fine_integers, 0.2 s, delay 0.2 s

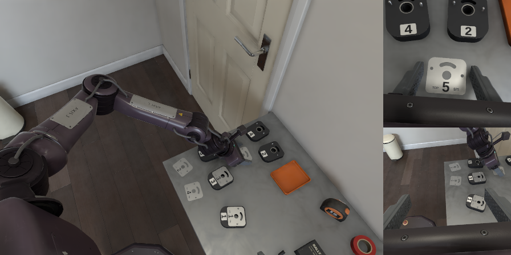R 377 -94 289, -1 87 -50, 100 0 -1, 110. L 632 225 16, 62 -7 -78, -12 -99 0, 69. Camera 313 -88 865, 20 50 -84, 90 -44 -5
37748,-9398,28916,-15868,-15720,-9018,11000,63244,22509,1568,29215,-1751,10328,6870

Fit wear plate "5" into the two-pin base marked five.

37779,-9414,28902,-15869,-15721,-9025,11000,63205,22553,1397,29243,-1770,10304,4467
